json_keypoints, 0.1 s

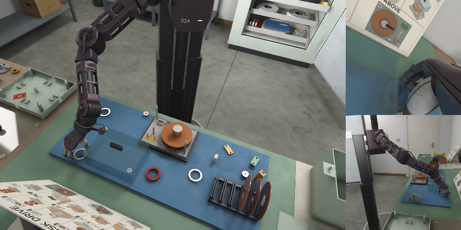R 499 -490 34, 0 0 -100, 58 -81 0, 45, tips 13 8 105, 18 67 105, 3 66 105, -11 60 102, -23 62 92. Base. Camera 1006 -228 799, -66 13 -74, 14 99 5
{"arm": {"points": [498.6, -489.3, 154.4, 479.7, -463.0, 34.3, 517.6, -516.3, 34.5], "thumb": [13.1, 8.3, 104.6], "index": [18.0, 67.2, 104.9], "middle": [2.8, 65.5, 105.3], "ring": [-10.6, 60.1, 102.4], "little": [-23.3, 62.1, 91.8]}, "base": [0.0, 0.0, 0.000]}

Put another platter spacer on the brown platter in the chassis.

{"arm": {"points": [498.5, -485.9, 196.7, 483.6, -465.7, 76.6, 513.6, -506.5, 76.7], "thumb": [13.5, 21.0, 103.6], "index": [17.8, 60.0, 104.2], "middle": [3.1, 59.0, 104.1], "ring": [-10.6, 60.0, 102.4], "little": [-23.2, 61.9, 91.8]}, "base": [0.2, 0.2, 0.000]}
